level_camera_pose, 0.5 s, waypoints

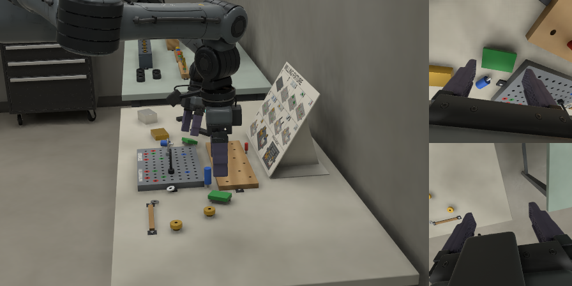R 0 486 1179, 0 100 0, 4 0 -100, 94. L -101 738 2074, -21 95 -23, 40 -14 -91, 80. Base. Camera 793, -1 35 93, 100 2 0
R500621545500600500504500400094 L475684769479595477540486409080 B500500500

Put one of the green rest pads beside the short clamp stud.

L475692769480594474541484410080
